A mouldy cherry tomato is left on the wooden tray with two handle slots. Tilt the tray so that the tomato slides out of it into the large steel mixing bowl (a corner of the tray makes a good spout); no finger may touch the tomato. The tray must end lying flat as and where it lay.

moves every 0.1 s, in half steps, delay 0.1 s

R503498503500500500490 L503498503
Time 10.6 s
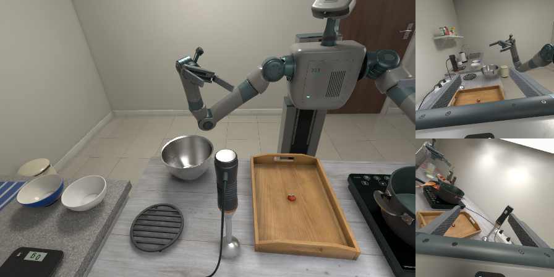C534 R503575439550507414422462451128e486650516 L639573394401507515515499599128e725644416

R511496495502500499500
R521496483506498498488
R539492464509496496500
R557490444515492494495
R577486430522492491500
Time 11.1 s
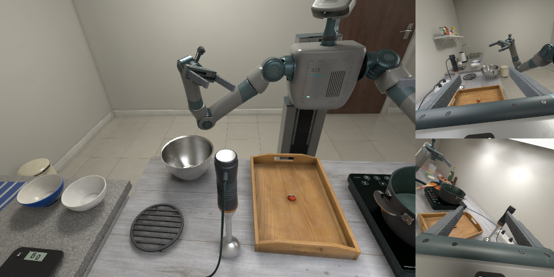C534 R508574434552510415422466448107e484647515 L639573394401507515515499599128e725644416

R592484419528490489494
R605484414531490487500
R612482415533488486495
R607484424531490487500
R597486436530494488500
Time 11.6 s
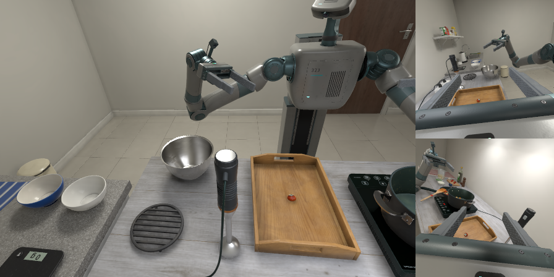C534 R527571417560523423424484436096e474626513 L639573394401507515515499599128e725644416

R586488447528496489500
R576490458526498489495
R564492467522498491500
R553496476519500492500e490426476
R547496478517502495500e499472444
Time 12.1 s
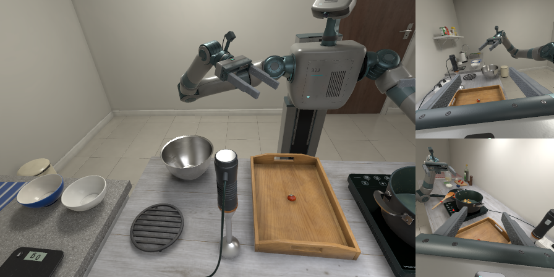C534 R542570408563533429425501434091e467602512 L639573394401507515515499599128e725644416

R546496481517502495500e509502412
R554496478519502494495e518520385
R571498473526504496500e533522344
R588500466534508495494e544504327
R600504465540512497500
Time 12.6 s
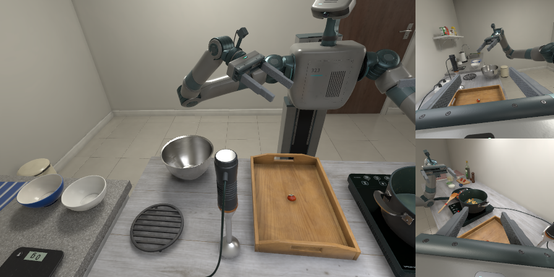C534 R551570404563540433424512436080e469603496 L639573394401507515515499599128e725644416

R604512468543516500495
R602522474544520502500
R597532478543524504495
R593544479539528506500
R589556481536532509494
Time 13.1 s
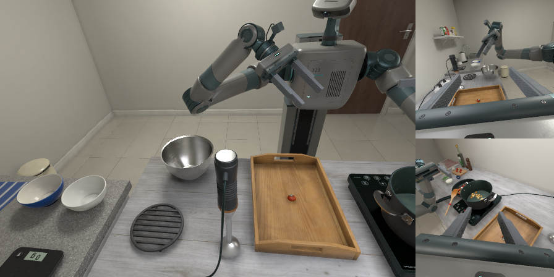C534 R571574397555559441417529452070e480596465 L639573394401507515515499599128e725644416

R586574482531534513500
R579590483526536515496
R571606484518538518500
R561616486511538521500
R550622486503536523500e565498437
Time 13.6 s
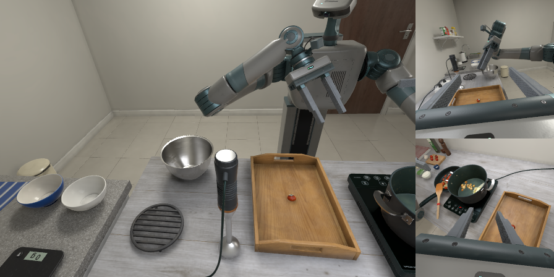C534 R588594393531576442405526482060e498590441 L639573394401507515515499599128e725644416

R542628487498534522500e557492449 Le497502499
R533630486492532523500e551490455 Le497502497
R529634486490530523500e555492454 Le496504495
R523630482488526522500e558492452
R518630482489524522500e561488453
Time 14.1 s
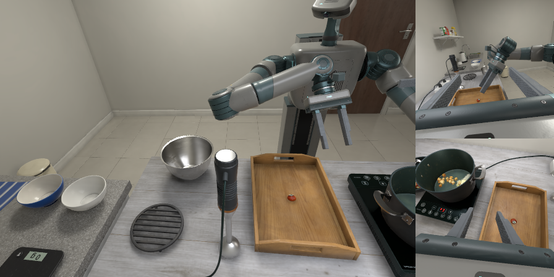C534 R595620389505576435401510503060e510588431 L639573394401507515515499599128e725644416

R514620481488520518500e559494459
R507604480491516515500e549512467 Le498500501
R501580482493510509500e535526479 Le498504501
R498558486496506506500
R498532490
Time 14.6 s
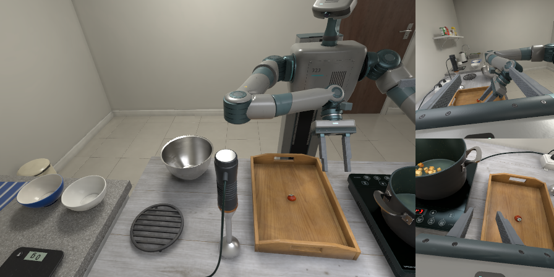C534 R597640385491571431401500514060e519590425 L639573394401507515515499599128e725644416

hold
L499498503
hold
R499500503
hold
R498500501
R498508494
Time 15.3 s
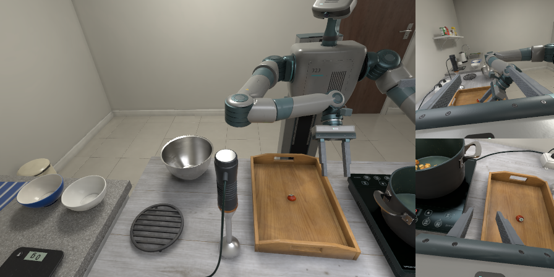C534 R597643384490571430401500514060e520592425 L639573394401507515515499599128e725644416

R495520487
R492540475
R491554467500500500490
R489564463e487538510
R490566465500500500486e489536509
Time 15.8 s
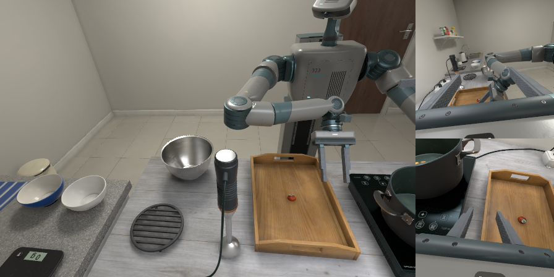C534 R596649380490571431401500514050e518597426 L639573394401507515515499599128e725644416

R490558471
R494550479500500500490
R497536486
R499526492
R498514496
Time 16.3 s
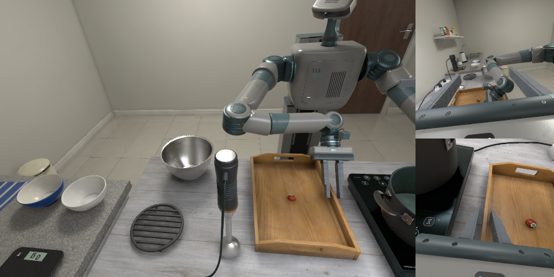C534 R594660374490571431401500514030e518602427 L639573394401507515515499599128e725644416

hold
hold
R499498503498500501470
hold
hold
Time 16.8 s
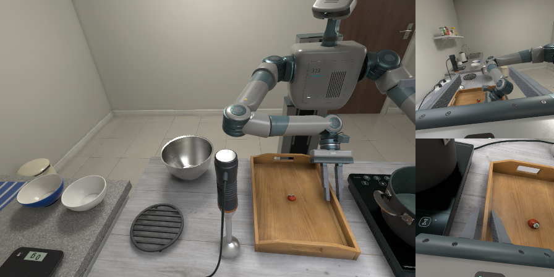C534 R594661374490571431401499514012e518603427 L639573394401507515515499599128e725644416

R501498502500498500500
hold
hold
hold
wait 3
R502496504
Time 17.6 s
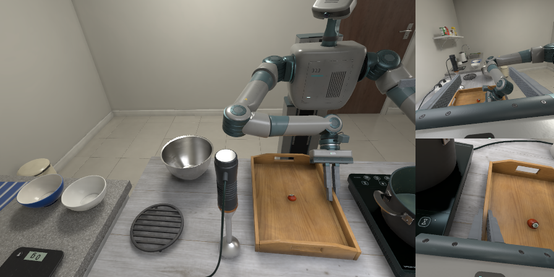C534 R594661374490571430401500514011e518603427 L639573394401507515515499599128e725644416

hold
hold
R500484504500498494500
R497466503499498487500
R493442503496498476500e452474530
R487422505495498467500
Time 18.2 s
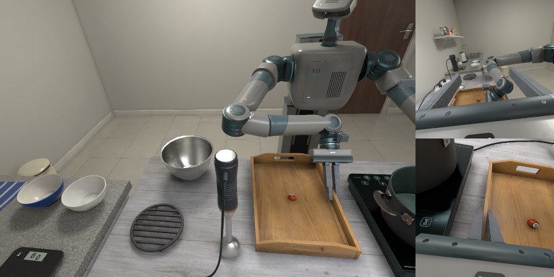C534 R594659374492571430401503514011e514602429 L639573394401507515515499599128e725644416

R481406506493498462500
R474400506494498459500
R468400507491500458500
R464402506491500458500e411476584
R458406509492500460500
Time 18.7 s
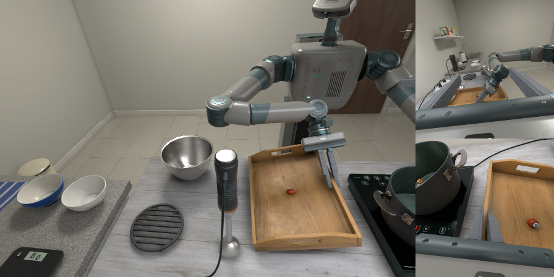C534 R590641375511569428405530513011e498596442 L639573394401507515515499599128e725644416

R454410508492500460500
R451412512492500460500
R449414512492500460500
R451406522492498460500e430484609
R455396533493496462500e433474612
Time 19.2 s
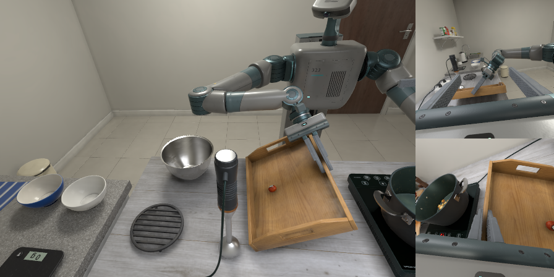C534 R582626376528561426416553512011e485593457 L639573394401507515515499599128e725644416

R461382548494492464500e443464610
R467370561494490470500e450462605
R473366572494486474500e460458603 Le498502501
R473366576494486479500e466458602
R468372580495486483500
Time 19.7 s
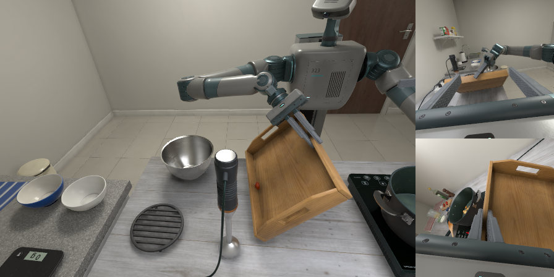C534 R573602386549548427434575505011e471586485 L639573394401507515515499599128e725644416

R462378581496486484500
R449384581497488486500
R436394580495490489500
R422402578494492492500
R412410575495494493500
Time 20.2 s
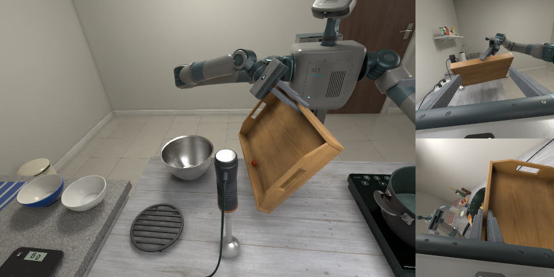C534 R565581400560541432443582500011e467582502 L639573394401507515515499599128e725644416

R401418571493494494500
R395424567491496495500
R389426561488496496500
R385430556486498497500
R380432549482498499500
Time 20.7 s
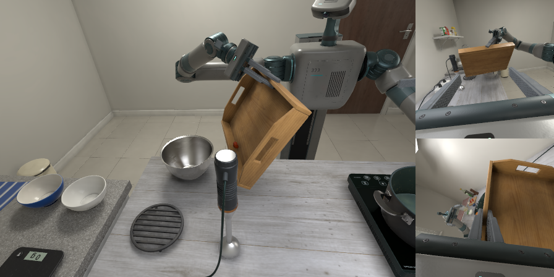C534 R543564415566534433449586493011e467583529 L639573394401507515515499599128e725644416

R379434541478498498500
R375434534471496497500e508512555
R372436526465496495500e506516541
R370440521460496493500
R368448515457496490500
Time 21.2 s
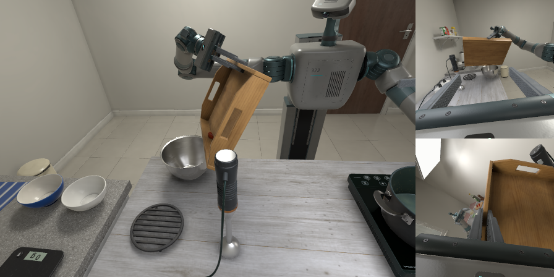C534 R517552422569519431454586477011e468585540 L639573394401507515515499599128e725644416

R368460511455498486500
R371470507456500481500
R382482507460502477500
R395492508467502477500
R417498508476502479500
